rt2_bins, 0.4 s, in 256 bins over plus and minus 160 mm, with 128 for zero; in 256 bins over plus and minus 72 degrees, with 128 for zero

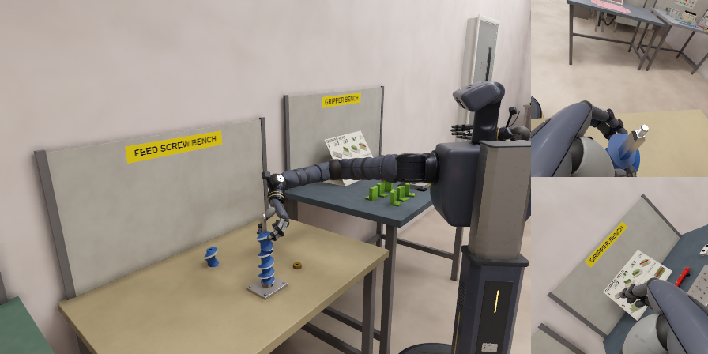R 438 -66 474, -1 100 -6, 100 1 5, 96, tips 15 -12 123, 21 106 124, 4 106 125, -13 107 122, -28 104 102. L -117 737 213, -55 53 -64, 57 80 17, 34, tips 15 -21 124, 24 -72 126, 6 -66 125, -10 -43 56, -22 -42 51. Camera -1236 564 731, 95 14 -27, 13 -99 -4

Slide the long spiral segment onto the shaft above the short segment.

0 128 128 128 128 128 128 0 128 128 128 128 128 128 128 128 128 128 128 128 128 128 128 128 128 121 128 128 128 168 126 138 130 129 121 129 128 126 128 128 128 128 128 128 128
